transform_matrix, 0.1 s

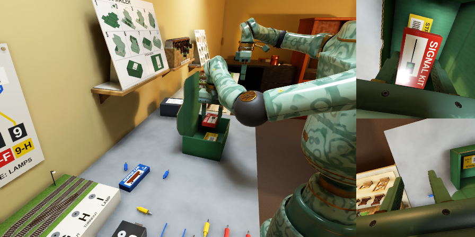R 404 -263 251, -1 1 -100, 0 100 1, 44. L 500 -10 118, 0 0 -100, 100 -3 0, 53. Base. Camera 388 749 465, 29 -86 -42, -95 -33 1
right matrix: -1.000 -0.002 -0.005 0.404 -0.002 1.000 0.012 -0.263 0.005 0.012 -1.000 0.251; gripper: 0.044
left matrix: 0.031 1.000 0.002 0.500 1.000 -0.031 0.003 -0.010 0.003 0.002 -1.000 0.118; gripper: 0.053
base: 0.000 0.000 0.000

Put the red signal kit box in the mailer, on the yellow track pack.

right matrix: -1.000 -0.001 -0.005 0.404 -0.001 1.000 0.012 -0.262 0.005 0.012 -1.000 0.251
left matrix: 0.031 1.000 0.002 0.500 1.000 -0.031 0.003 -0.009 0.003 0.002 -1.000 0.117; gripper: 0.043
